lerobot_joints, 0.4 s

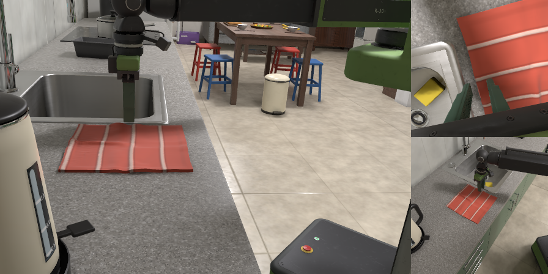R joints -64 355 0 -90 19, 429 788 946, 0 0 -100, -71 71 0, 30. Torso joints 702. Camera -272 1434 1261, 55 -75 -36, -79 -61 6
{"j1.pos": -64.3, "j2.pos": 355.0, "j3.pos": 0.1, "j4.pos": -90.1, "j5.pos": 19.4, "grip.pos": 27, "t1.pos": 701.6}

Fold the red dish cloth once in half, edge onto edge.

{"j1.pos": -64.3, "j2.pos": 354.8, "j3.pos": 0.1, "j4.pos": -90.0, "j5.pos": 19.4, "grip.pos": 27, "t1.pos": 680.2}
